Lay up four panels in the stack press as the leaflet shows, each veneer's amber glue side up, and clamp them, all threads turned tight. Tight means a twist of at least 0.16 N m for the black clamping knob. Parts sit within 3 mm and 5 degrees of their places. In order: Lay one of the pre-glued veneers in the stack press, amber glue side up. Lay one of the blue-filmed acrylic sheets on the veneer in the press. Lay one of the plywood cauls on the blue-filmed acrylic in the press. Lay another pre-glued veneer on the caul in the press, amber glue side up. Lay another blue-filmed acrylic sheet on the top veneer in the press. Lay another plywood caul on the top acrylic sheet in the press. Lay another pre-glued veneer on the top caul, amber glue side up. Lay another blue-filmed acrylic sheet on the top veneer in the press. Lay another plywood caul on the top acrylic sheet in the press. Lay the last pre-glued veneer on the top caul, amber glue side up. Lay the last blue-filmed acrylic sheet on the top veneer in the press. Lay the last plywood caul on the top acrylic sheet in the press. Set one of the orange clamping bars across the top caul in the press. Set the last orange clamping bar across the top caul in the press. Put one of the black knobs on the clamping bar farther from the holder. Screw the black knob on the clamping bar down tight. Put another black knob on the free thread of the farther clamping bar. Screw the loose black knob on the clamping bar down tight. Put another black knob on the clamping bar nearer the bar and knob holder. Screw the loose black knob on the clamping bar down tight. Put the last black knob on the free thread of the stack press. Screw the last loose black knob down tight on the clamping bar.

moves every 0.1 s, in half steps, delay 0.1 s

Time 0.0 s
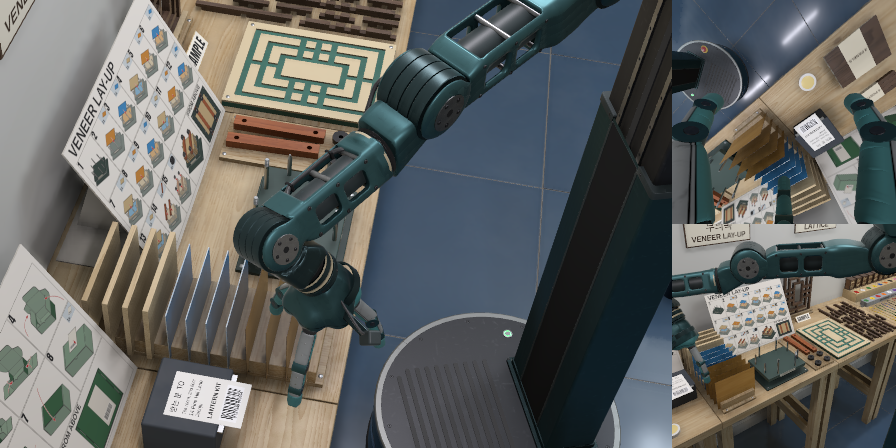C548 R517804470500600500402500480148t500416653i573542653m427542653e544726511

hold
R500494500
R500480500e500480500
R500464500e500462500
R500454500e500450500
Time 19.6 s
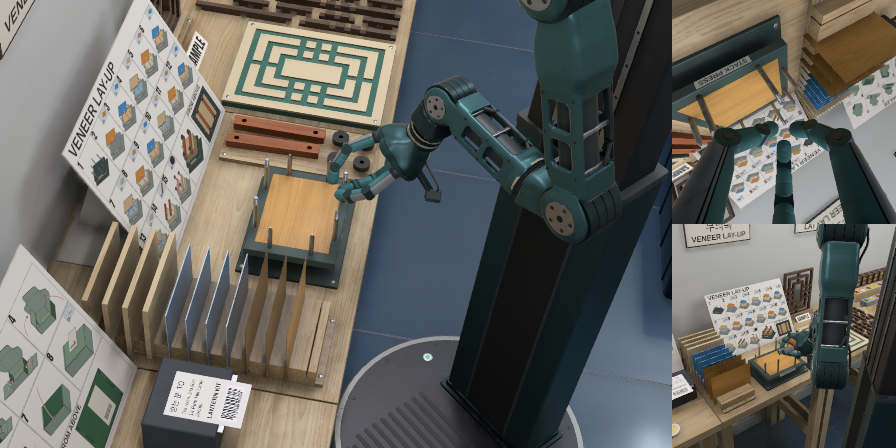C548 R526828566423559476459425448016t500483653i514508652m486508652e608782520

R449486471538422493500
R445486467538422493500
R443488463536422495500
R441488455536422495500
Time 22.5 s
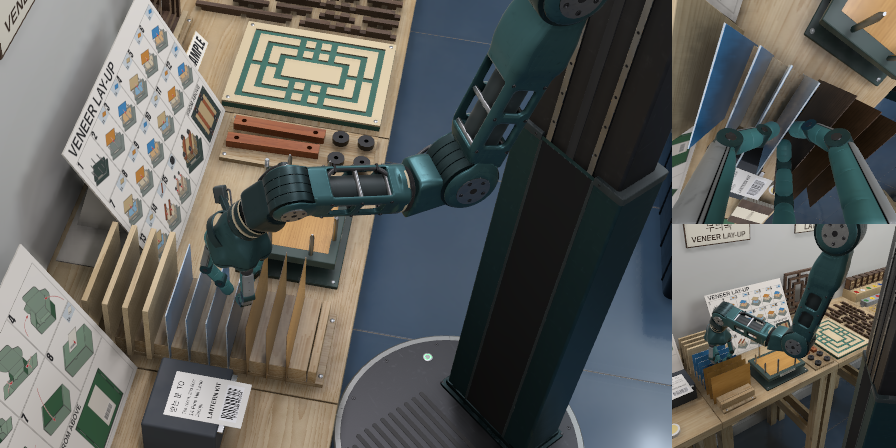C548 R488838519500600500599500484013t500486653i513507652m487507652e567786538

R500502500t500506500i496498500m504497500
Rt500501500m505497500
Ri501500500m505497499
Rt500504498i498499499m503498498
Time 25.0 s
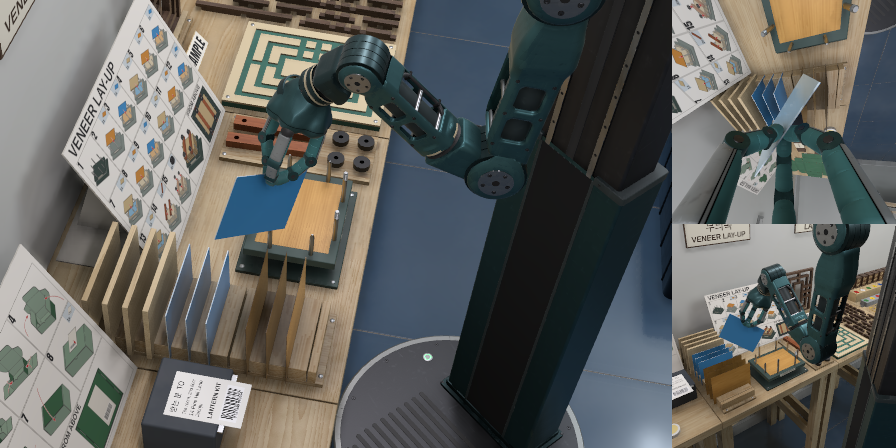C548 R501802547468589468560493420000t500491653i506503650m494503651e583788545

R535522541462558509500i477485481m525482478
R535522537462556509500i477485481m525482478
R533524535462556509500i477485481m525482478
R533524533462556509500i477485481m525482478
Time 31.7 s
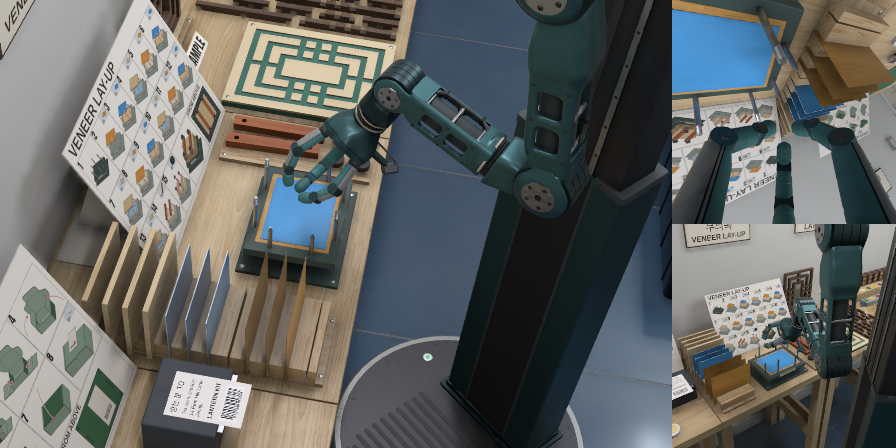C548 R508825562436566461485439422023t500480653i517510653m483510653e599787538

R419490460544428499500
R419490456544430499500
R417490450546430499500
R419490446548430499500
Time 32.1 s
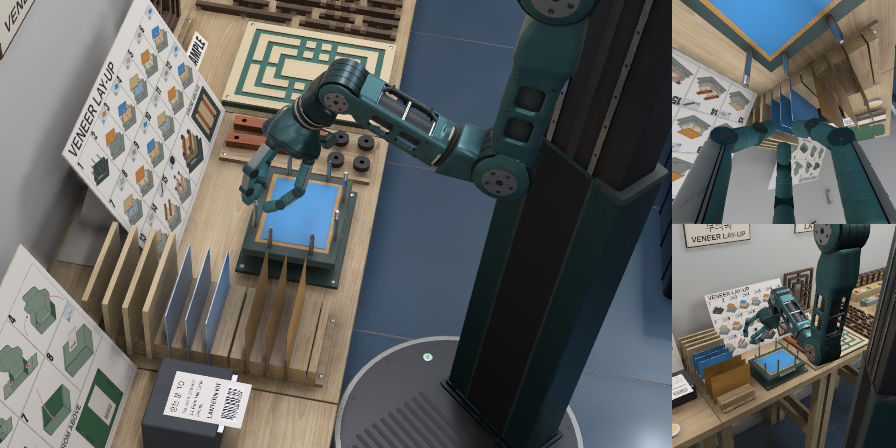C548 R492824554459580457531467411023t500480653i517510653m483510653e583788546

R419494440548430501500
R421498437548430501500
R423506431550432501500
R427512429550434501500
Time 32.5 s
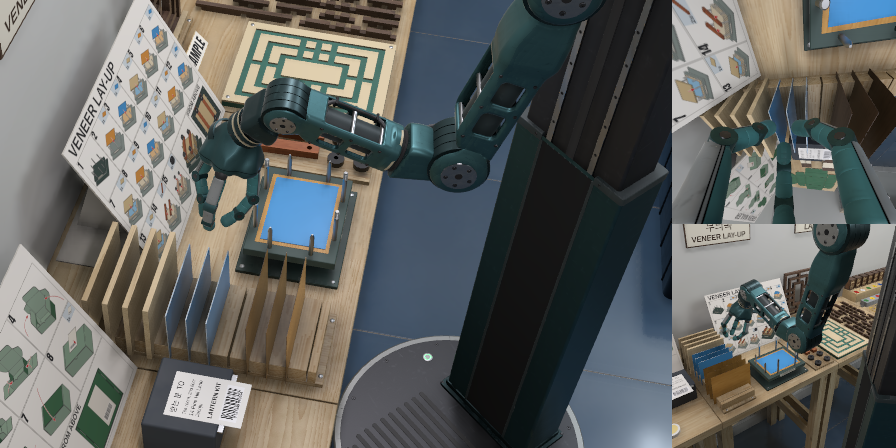C548 R475823541479594472573496432023t500480653i517510653m483510653e565785545

R435516433546440501500
R447518441538450503500
R463518457528464503500
R478514474518476502500
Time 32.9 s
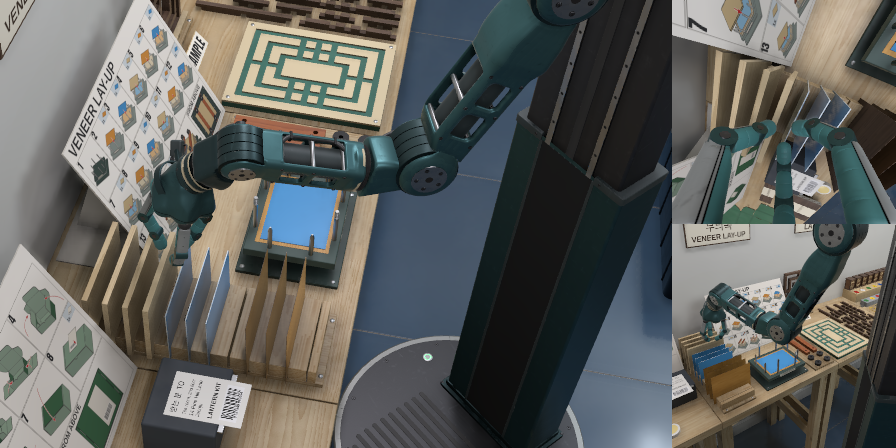C548 R462826528485599497595514472023t500480653i517510653m483510653e552780538

R490508490508488502500
R498502498
hold
hold
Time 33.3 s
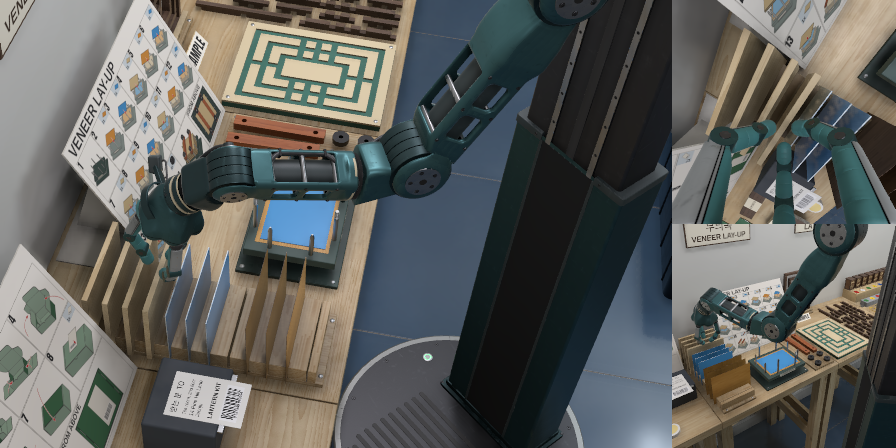C548 R459828524484599504597517485023t500480653i517510653m483510653e549779535

hold
R500506500
R500512500
R502520500498500502500
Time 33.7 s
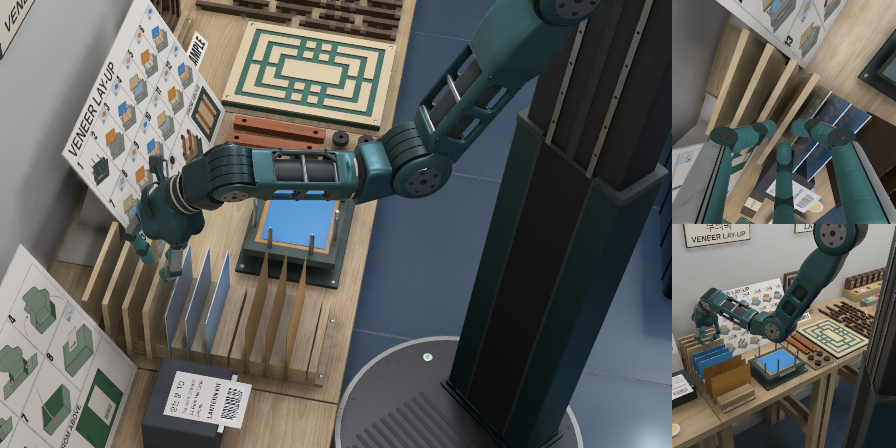C548 R459828524484599504597517484023t500480653i517510653m483510653e550779536

R502524500
R502526500
R500524500t500503500i497499500m503499500
R500516500t500505500i496497500m504497500
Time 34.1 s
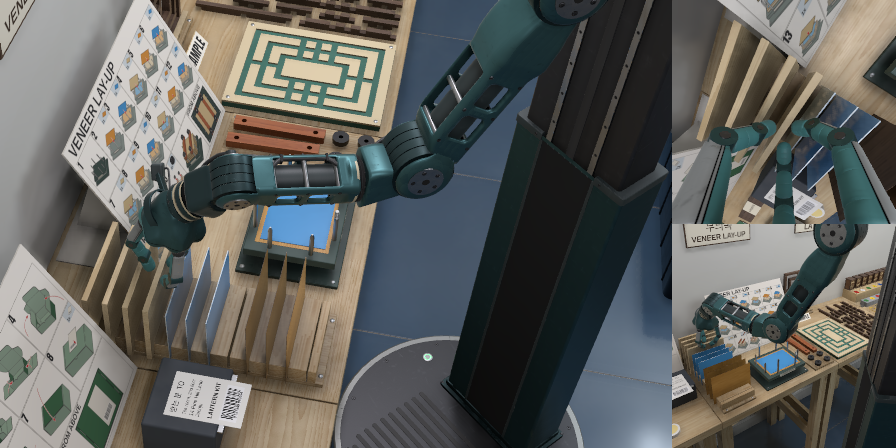C548 R459833524483598503597517484023t500480653i517510653m483510653e550779536

R500508500t500505500
R500504500t500505500i495497500m505497500
Rt500500499i495497500m505497500
Rt500500499i495497499
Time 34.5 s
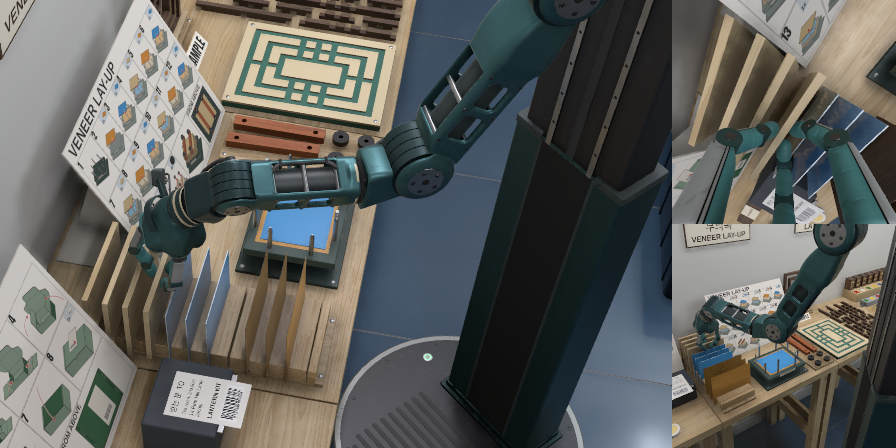C548 R459835524483598503597517484014t500484653i513508653m486508653e550779536

Ri494496499m506497499
Ri494497499m506497499
Ri495497499m506497499
Rt500506498i494496497m506497497
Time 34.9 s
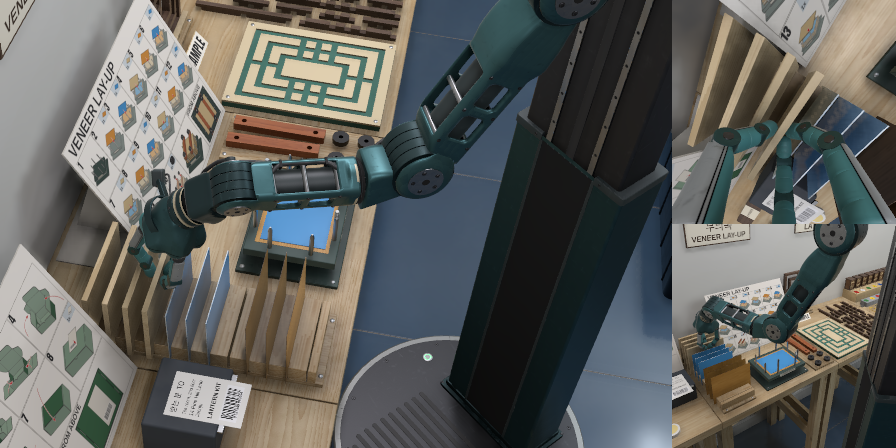C548 R459836524483598503597517484009t500482653i509505653m491505653e550779536

Rt500516493i483490488m517490488
Rt500525486i473485477m526485477
R498494500498500496500t500527484i471483474m529483474
R496482498498500492500t500528484
R494464498498502488500t500527484
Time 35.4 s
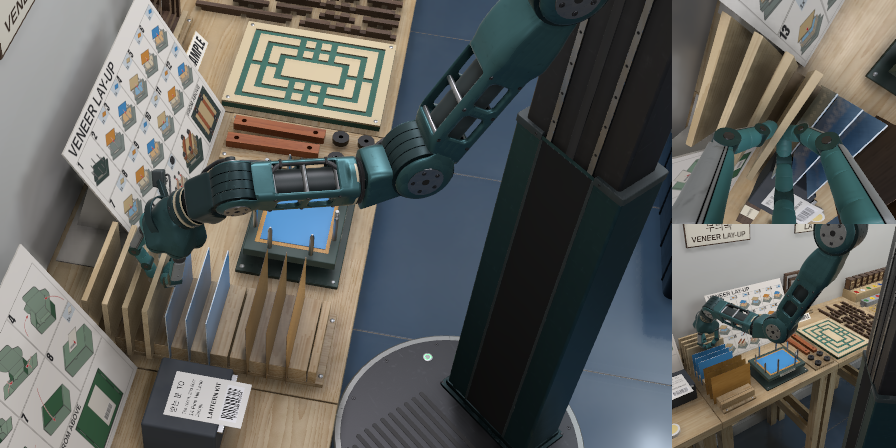C548 R460836524484599502597516484004t500483653i506503652m494503651e550779536

R494446496498500486500
R496420496496500486500
R500400498496500488500
R508390506498504496500
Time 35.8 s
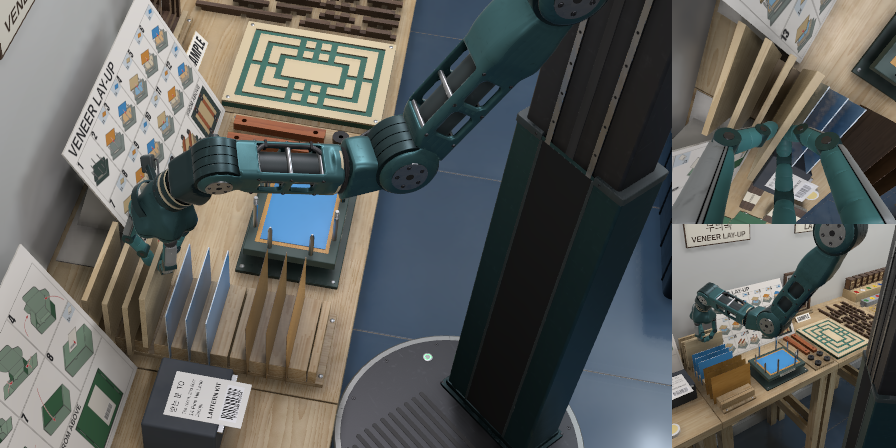C548 R459825523494600501598506483003t500484652i505503651m495503651e544776535

R516392518496508504500
R531408541490518512500
R547430559484528516500
R557460571474540518500
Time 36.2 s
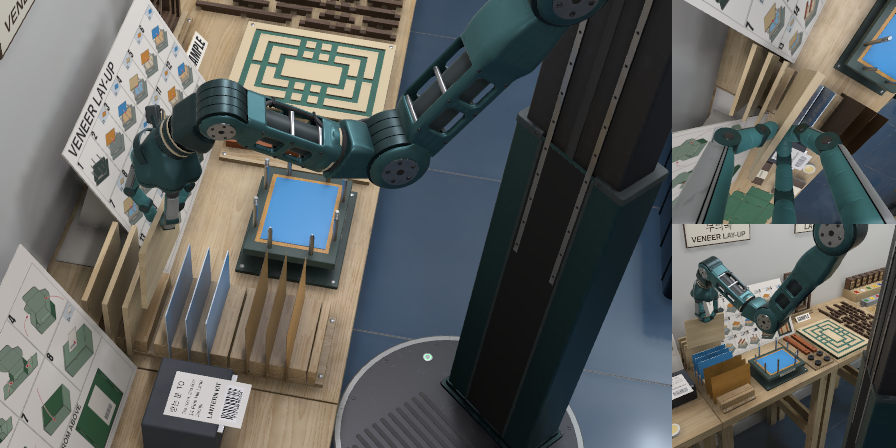C548 R462803527491600497597508476003t500484652i505503651m495503651e542775537

R561482575466546519500
R559498571460548517500
R555508563458548513500
R551514555458550511500
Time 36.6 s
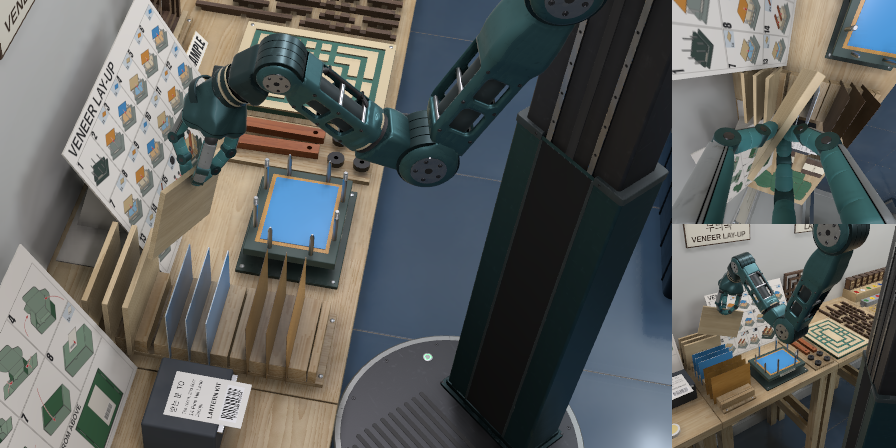C548 R473797542475594479583510446003t500484652i505503651m495503651e557783545

R549518549456550509500
R549518545456550507500
R549520543456548507500
R547520539456548507500
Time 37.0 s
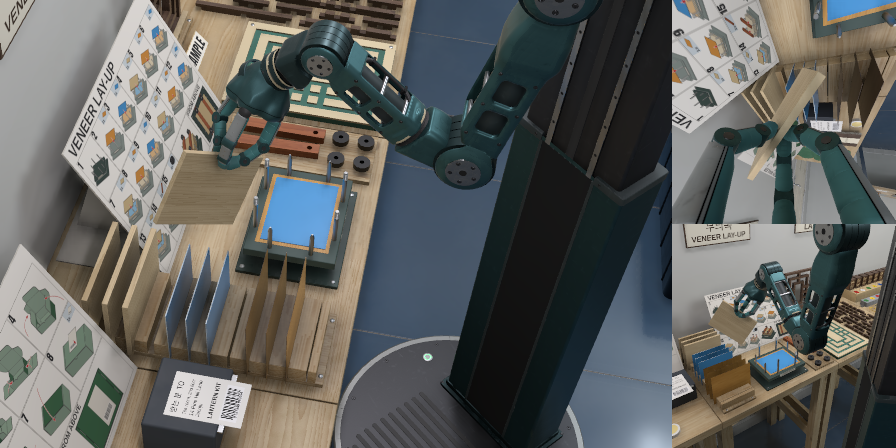C548 R483800553458582462558492419003t500484652i505503651m495503651e572787548

R547522535456550507500
R549522531456550507500
R550522527456550505500
R550522525456550505500
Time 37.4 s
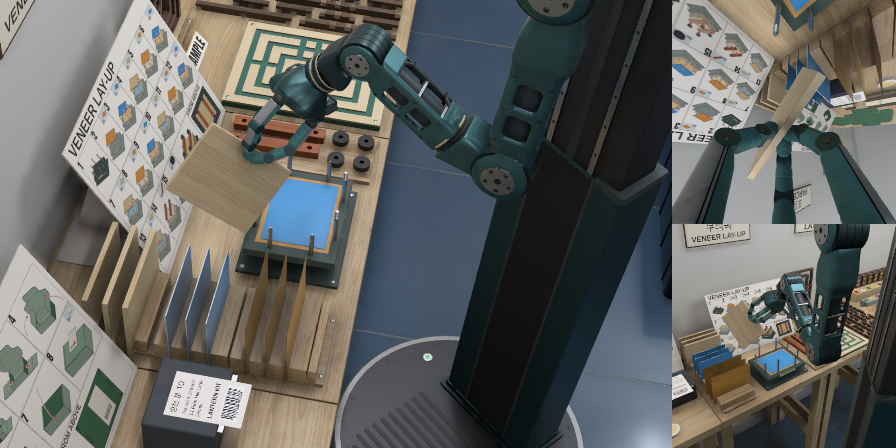C548 R493805560439566456527465410003t500484652i505503651m495503651e587788545

R550524521458550505500
R550526519458552505500
R548526515456552505500
R548524513456550505500
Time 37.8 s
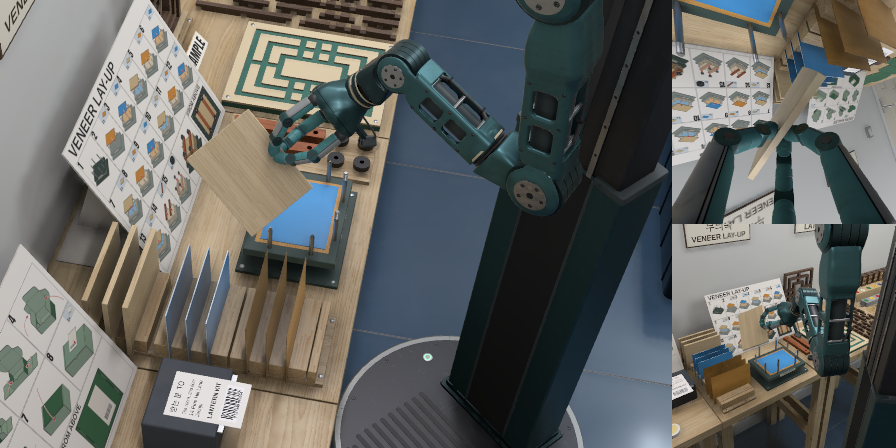C548 R502809566421550464497438421003t500484652i505503651m495503651e599787536

R546524513458550505500
R544524511458550505500
R544526509456552505500
R544526509456552505500
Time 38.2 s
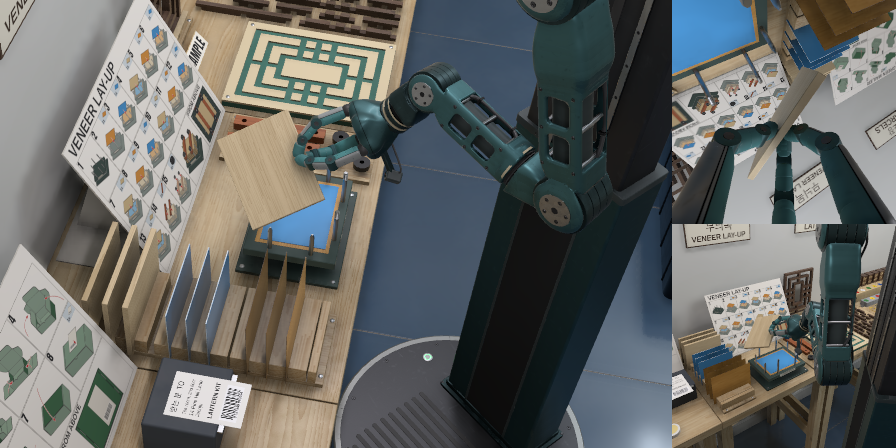C548 R512814569409538481475417450003t500484652i505503651m495503651e607783525

R542528509458550505500m528484476
R538526509464546503500
R532524509468540501500
R522518506476528502500
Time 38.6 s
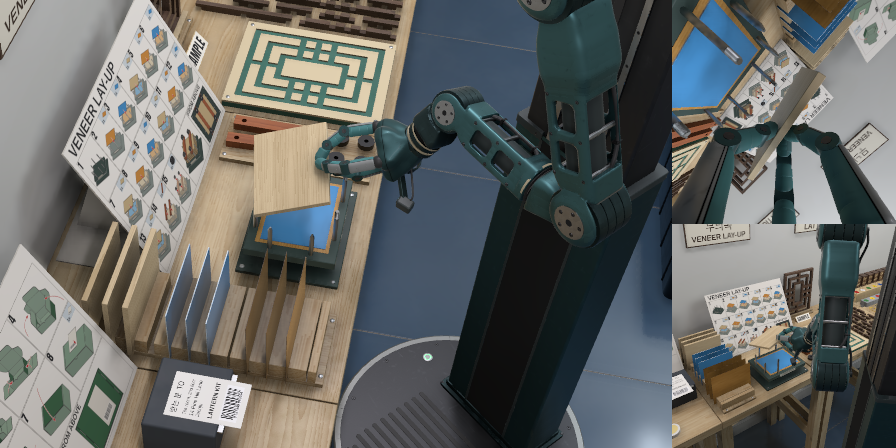C548 R521820572406533505466407489003t500484652i505503651m495503651e611779516

R514512504486518502500
R506504502494508500500
R502500500498502500500
hold
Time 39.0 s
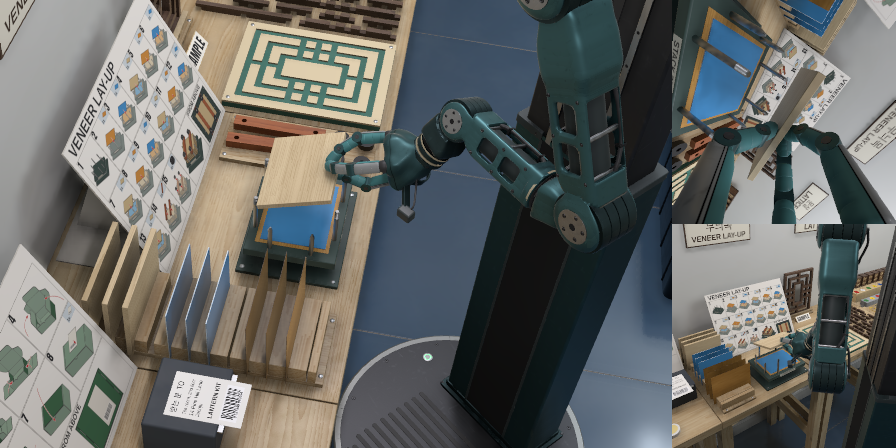C548 R524823573407534515466406506003t500484652i505503651m495503651e611778513

R500500500
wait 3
R500504500
R500512500502500498500
R500526500
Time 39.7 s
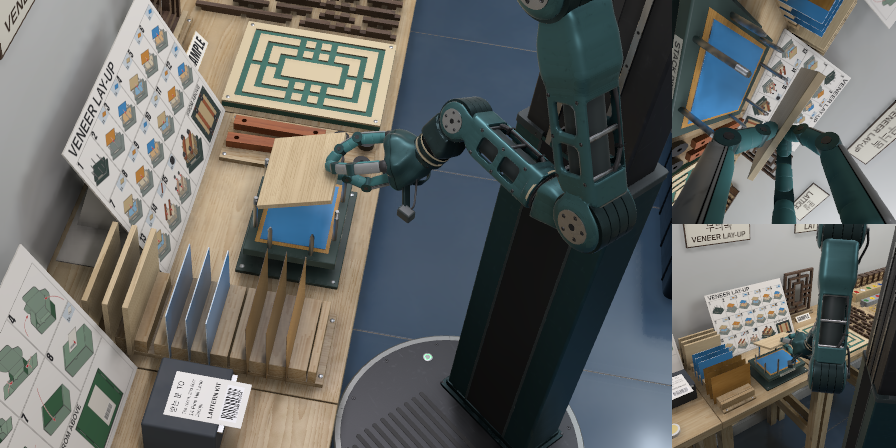C548 R524823573407534515466406506003t500484652i505503651m495503651e611778513

R500538500502502498500
R500548500
R500554500
R500554500
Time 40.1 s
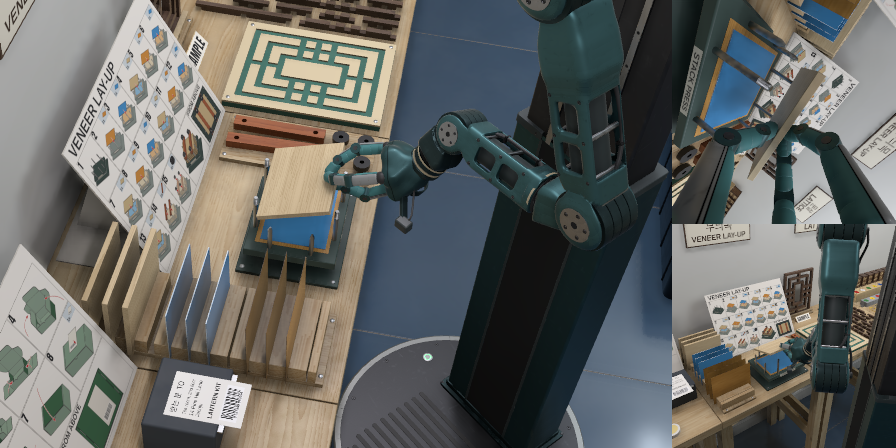C548 R524830573408535516465407505003t500484652i505503651m495503651e612779515

R500548500
R500536500500500502500
R498524500
R500514500
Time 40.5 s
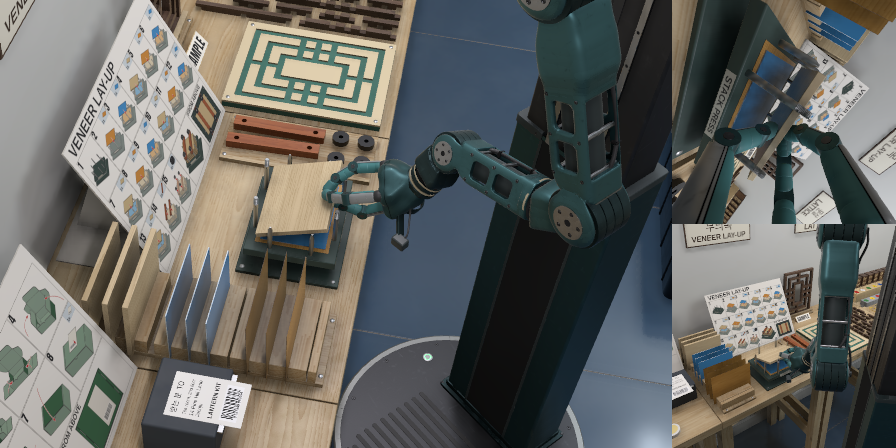C548 R524841573408535516466406505003t500484652i505503651m495503651e610780517

R500506500t500520490i478487483m522487483
R500504500t500507497i492495495m508495495
Rt500499500i501500500m499500500
Rt500499500
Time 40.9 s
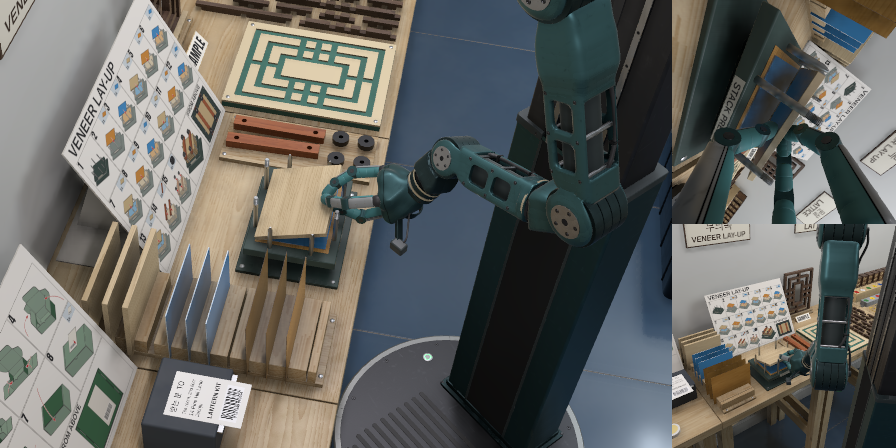C548 R524843573408535516466406505004t500483653i506503652m494503652e609780517

Rt500499499i501501499m499501499
Rt500499499i501501499m499501499
R500500500t500498499i502501499m498501499
Ri502501500m498501500
hold
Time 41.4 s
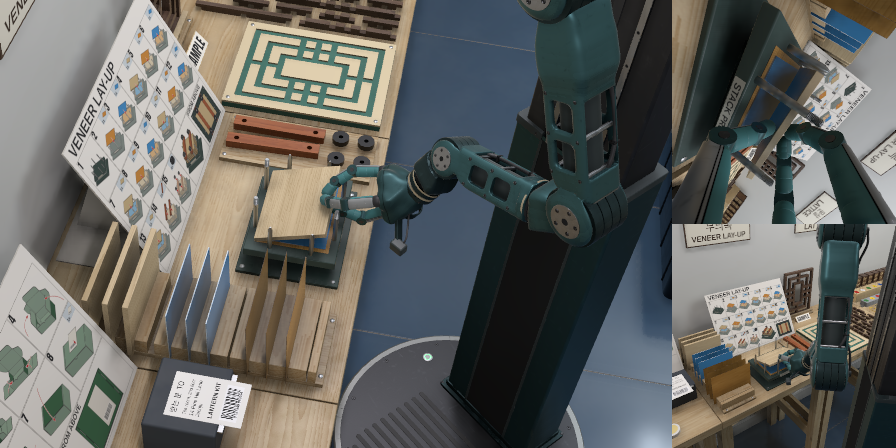C548 R523843573408535516466406505010t500479652i508505651m492505651e609780517

hold
R504500500
R510502498
R520502496
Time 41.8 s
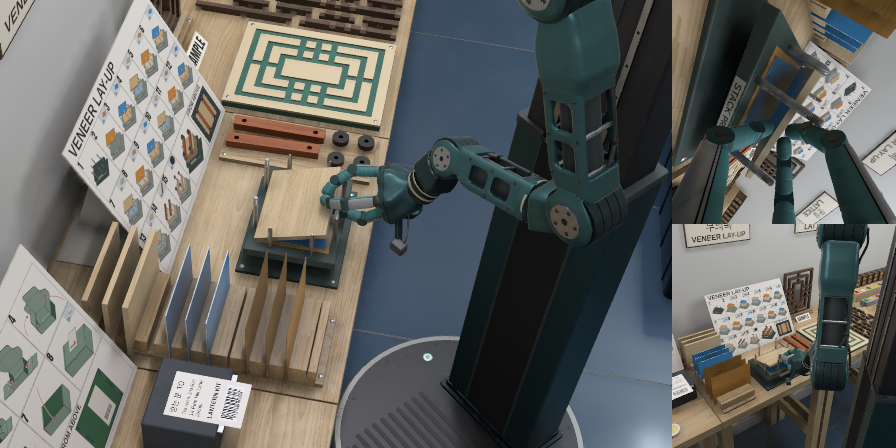C548 R524843573408535516466406505013t500478652i509505651m491505651e609780517

R526500494500500498500
R532484493498500494500
R536468493498498488500t500501500i503502501m497502501
R532452491502488482500t500504498i499499498m501499498
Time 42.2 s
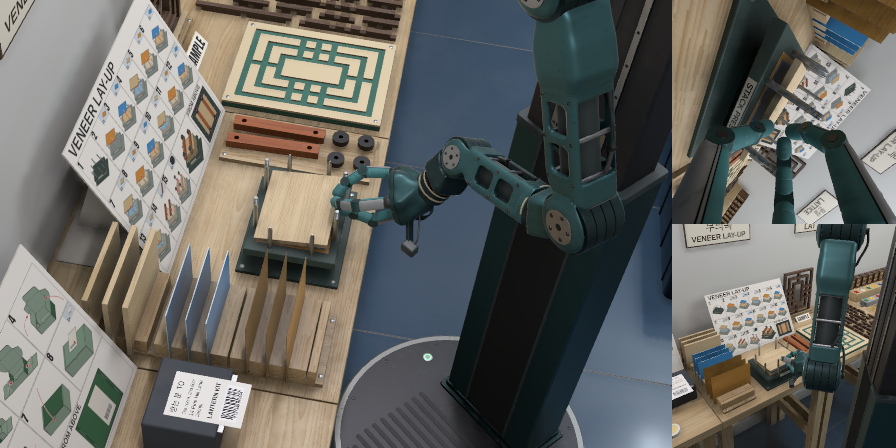C548 R529842572408536516464407505013t500478652i509505651m491505651e607779512

R522444488508478478500t500507497i495497496m505497496
R510450486518462476500t500503501i504502501m496502501
R498464482528448479500
R486476480534436481500t500498502i505503503m495503503
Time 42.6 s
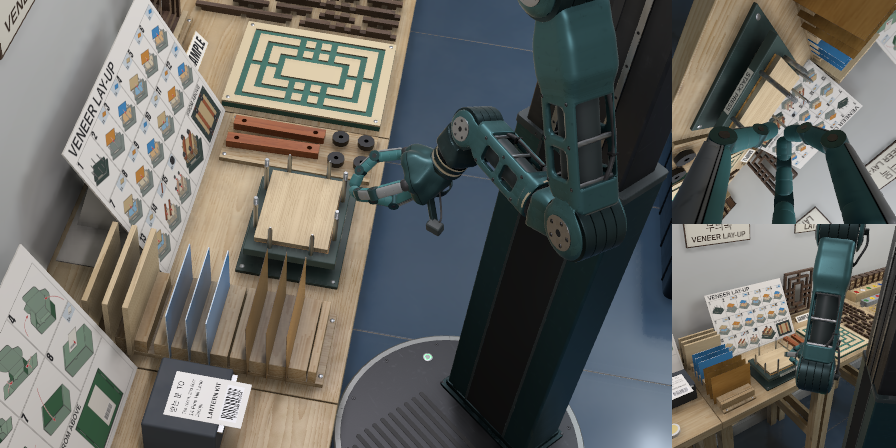C548 R534832570413549505450414492007t500483650i508505649m492505649e607777508

R478482476536430483500t500502499i497498499m503498499
R474486474538428485500t500502500i501501501m499501501
R473486469538426487500
R471486467538426489500
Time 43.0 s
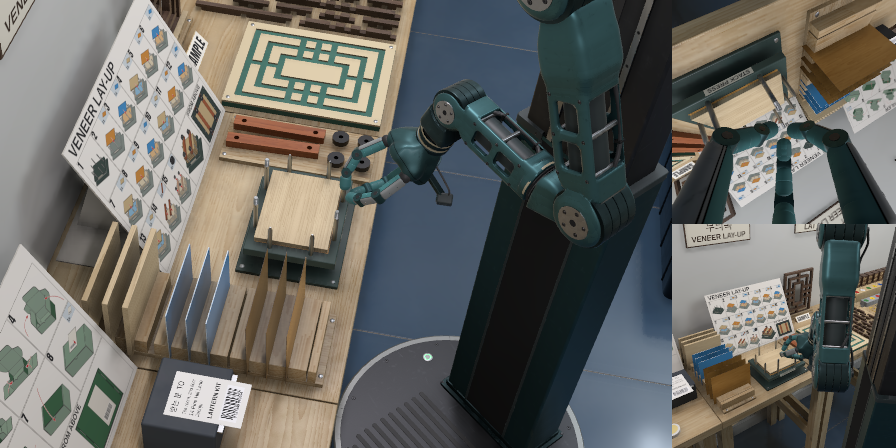C548 R531828564424562479456428446012t500484652i511507652m489507651e612780518

R469488463536426491500i501501500
R469488459536424493500
R467488457536424493500
R465490453536424495500
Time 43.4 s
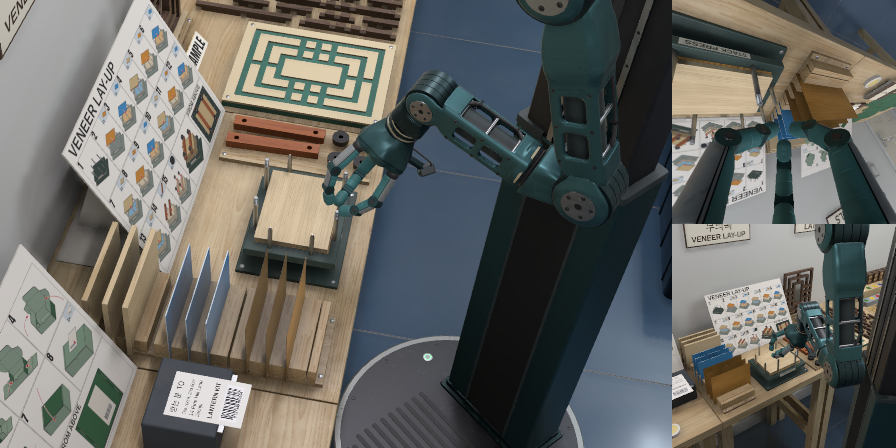C548 R526826556446575462491450414016t500484652i514508652m486508653e613783531

R465490447534424495500
R467492443536424495500
R467494439536424497500
R469496433536424497500
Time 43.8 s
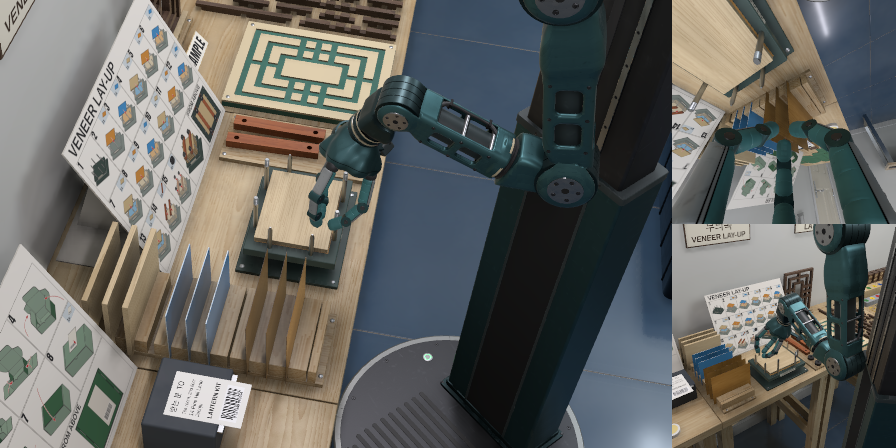C548 R519824545472588461540474412016t500484652i514508652m486508653e606786542

R471498427536426497500
R473504423536426497500
R475510422536426497500
R481514428534434497500
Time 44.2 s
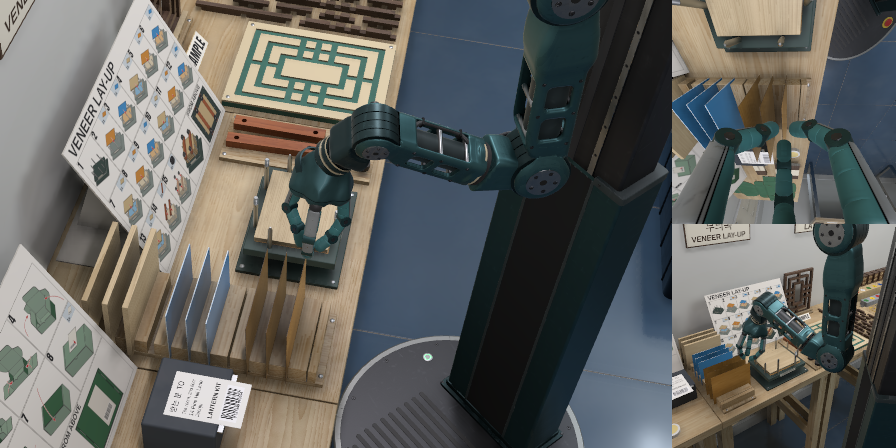C548 R514824530492597477581493442016t500484652i514508652m486508653e594788547

R485516436530444497500
R491514454520460496500
R495510470512476498500
R498504486506488498500
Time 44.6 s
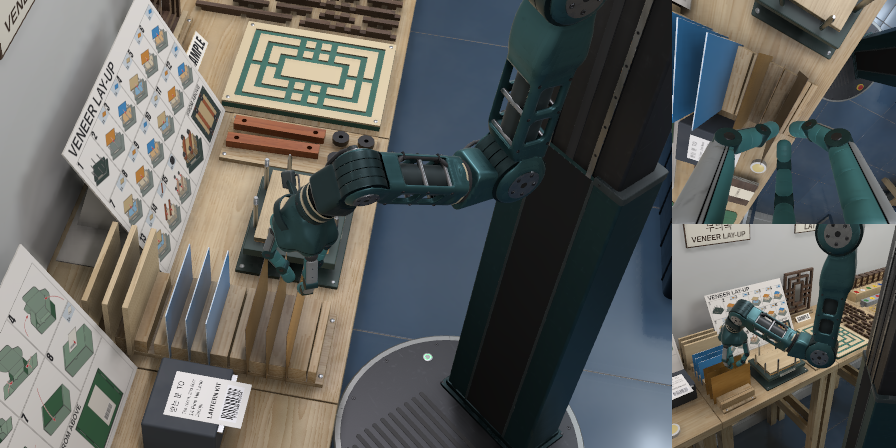C548 R511827517500600498598500479016t500484652i514508652m486508653e585788544

hold
hold
hold
hold
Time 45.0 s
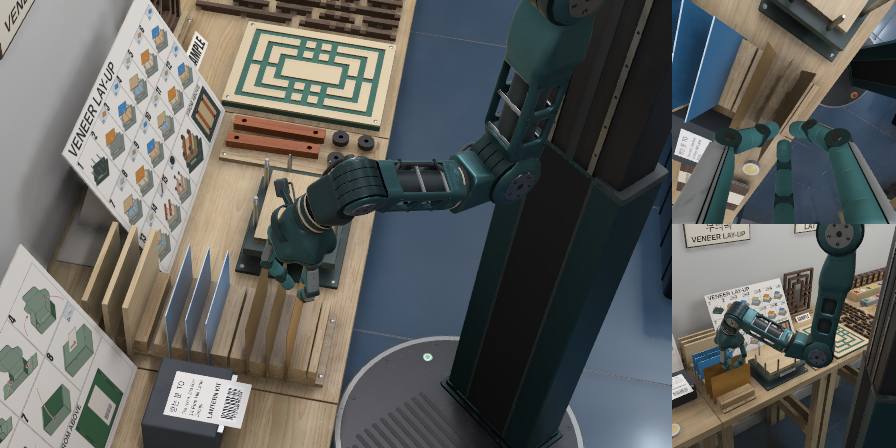C548 R511828516501600501599500485016t500484652i514508652m486508653e584788543

R500506500
R500512500498502502500
R500518500
R500522502
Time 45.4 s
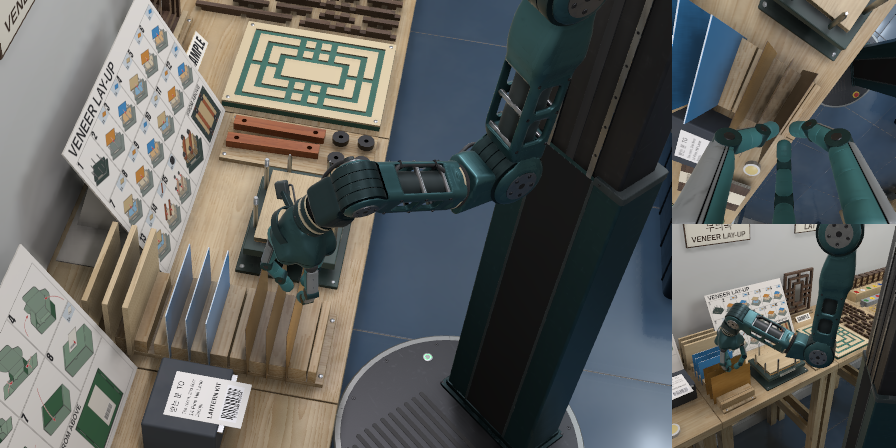C548 R511829516500600500599500484016t500484652i514508652m486508653e584788544

R500524500
R500524500t500503500i498499500m503498500
R498516500t500505500i496498500m505497500
R498508500t500505500i496498500
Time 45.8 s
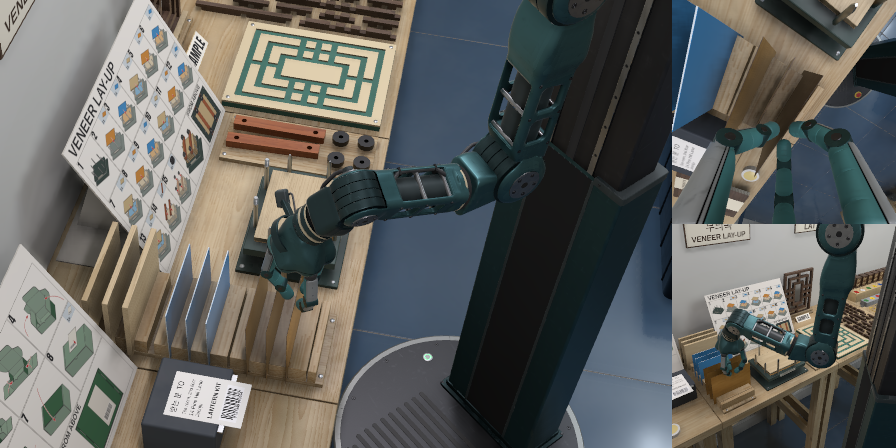C548 R511834516500600500599500484013t500486652i513508652m487507653e585788544

Rt500505500i496497500m505497500
R500502500t500505500i496497500m505497500
Rt500501500i496497500m505497500
Rt500502499i499499499m503498498
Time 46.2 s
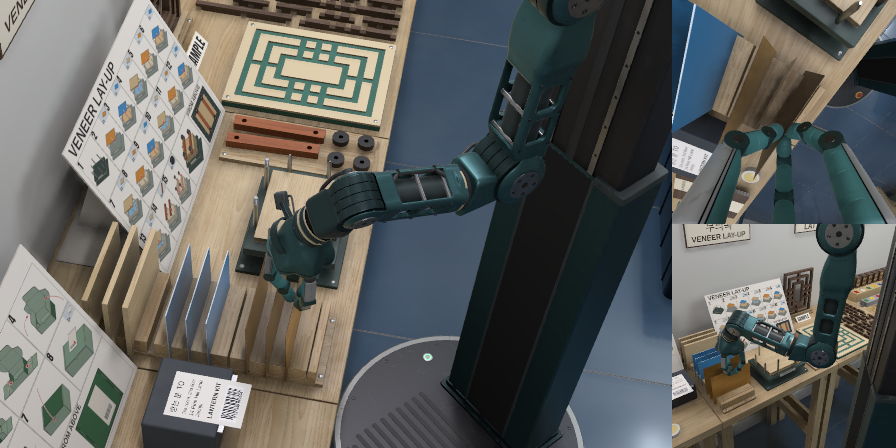C548 R511835516500600500599500484003t500490653i509505653m492505654e585788544

Rt500511494i488493492m513492491
Rt500521487i478487483m523486481
R500498500t500526482i471483475m529483474
R500490500t500525483i473484476
R500476500m529483475
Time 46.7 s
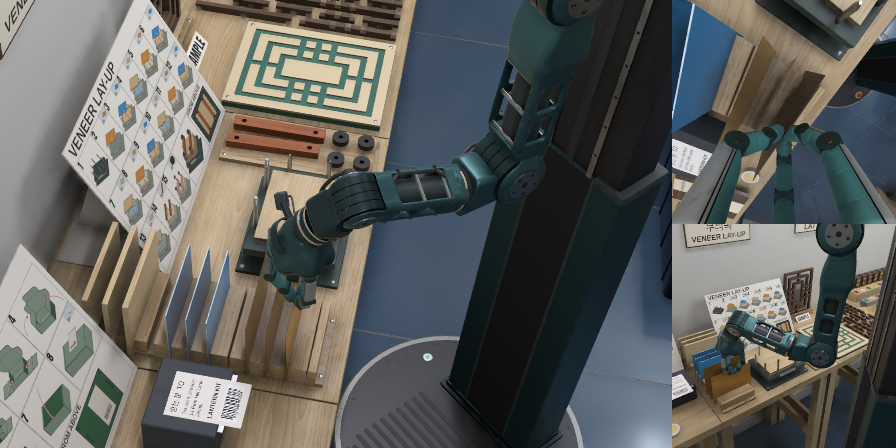C548 R511835516500600500599500484000t500492652i506503651m494503652e586788544

R500452500t500524484
R500428500
R500402500500502500500
R500390504498504500500
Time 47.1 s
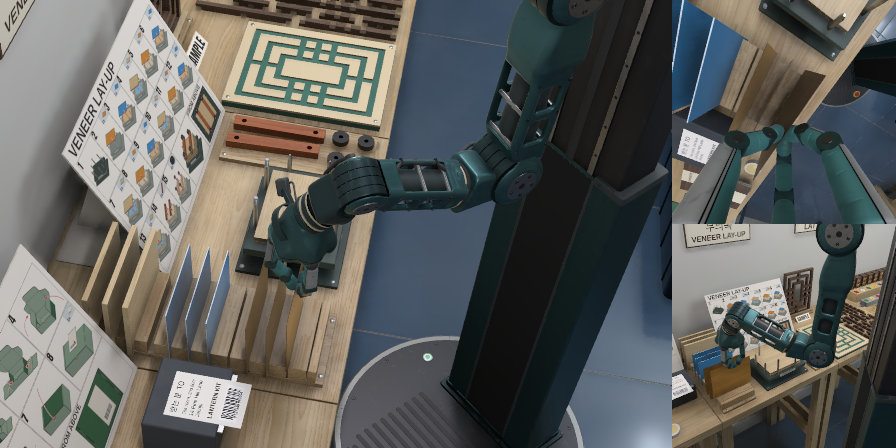C548 R511825516499600500599501484000t500492652i505503651m495503652e584788543

R500400514492512498500
R501420528484522496500
R503448544476534496500
R507476556468546495500
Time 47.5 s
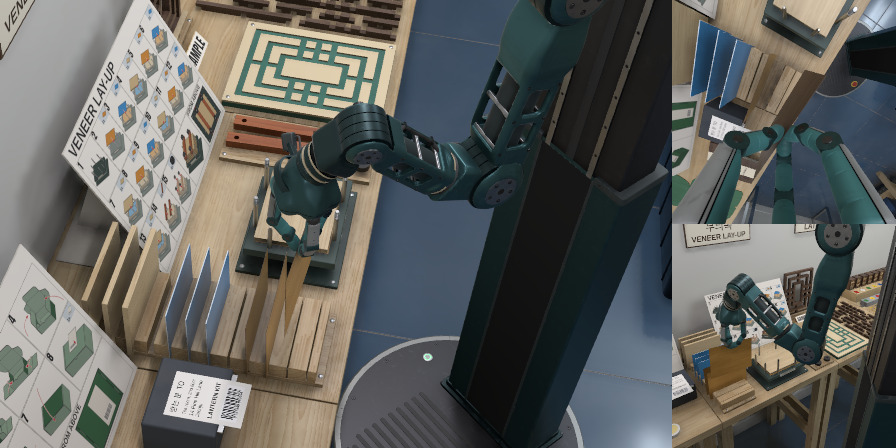C548 R511805518500600494597498475000t500492652i505503651m495503652e576787540

R509494564466554495500
R513502566464558497500
R517506564464558497500
R519506560466558497500
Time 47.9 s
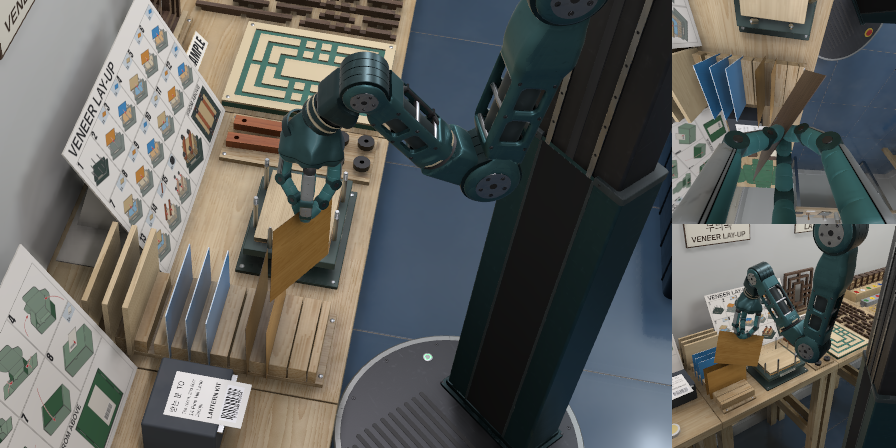C548 R512802531496595470581485443000t500492652i505503651m495503652e579788544

R519508558468560495500
R521508556468562497500
R523510554468562497500
R523512550470560499500
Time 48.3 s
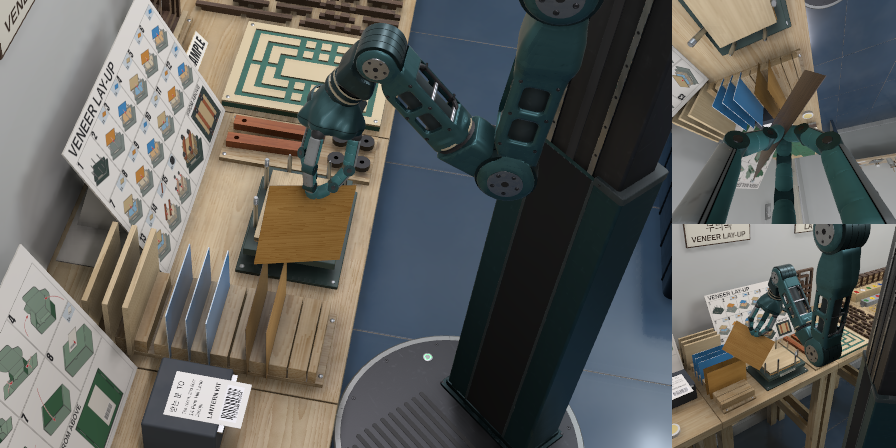C548 R516803543480585451549466420000t500492652i505503651m495503652e587788545

R523514546472560499500
R523516542472562501500
R523518538472564503500
R523522536474564504500
